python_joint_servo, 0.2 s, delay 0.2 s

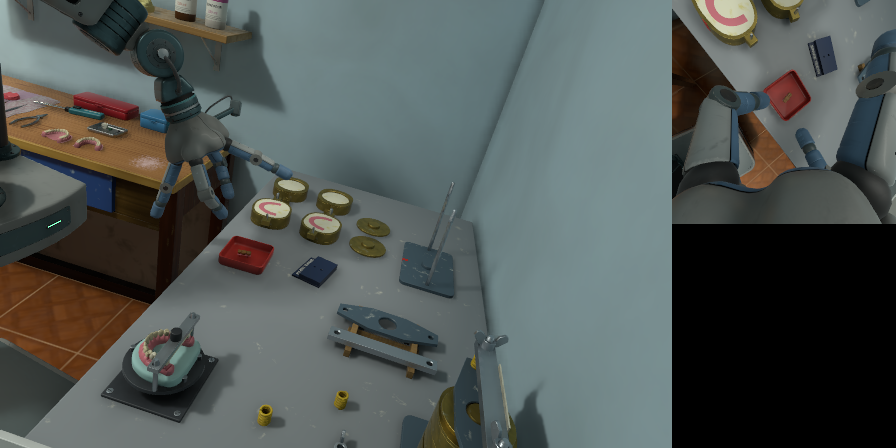R joints 45 -117 9 117 24 30 120, 419 236 110, 44 22 -87, 43 -90 -1, 57, tips 0 -38 158, 123 0 139, 0 38 157, -123 0 139. Torso joints 510. Camera 826 -433 504, -25 86 -45, 90 38 22
arm.servo_j([0.792, -2.047, 0.154, 2.048, 0.415, 0.530, 2.097])
arm.gripper.move(0.057)
arm.move_thumb(0.000, -0.038, 0.158)
arm.move_index(0.123, 0.000, 0.139)
arm.move_middle(0.000, 0.038, 0.157)
arm.move_ring(-0.123, 0.000, 0.139)
torso.move(0.510)

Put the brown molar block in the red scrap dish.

arm.servo_j([0.640, -2.118, -0.059, 2.150, 0.577, 0.680, 2.153])
arm.gripper.move(0.059)
arm.move_thumb(0.000, -0.039, 0.157)
arm.move_middle(0.000, 0.039, 0.157)
arm.move_ring(-0.123, 0.000, 0.138)
